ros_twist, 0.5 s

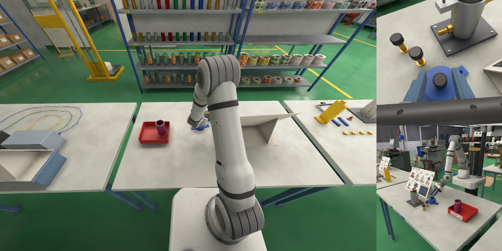R 635 58 946, 68 -24 -69, -34 -94 -1, 41. Base. Head 0 49. Camera 2 150 1604, 66 0 -75, 0 -100 0

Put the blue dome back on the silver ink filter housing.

twist: {linear: {x: 0.000, y: 0.000, z: -0.031}, angular: {x: 0.00, y: 0.00, z: 0.00}}
gripper: {position: 0.041}
cmd_vel: {linear: {x: 0.000, y: 0.000}, angular: {z: 0.000}}
head: {pan: 0.00, tilt: 0.00}
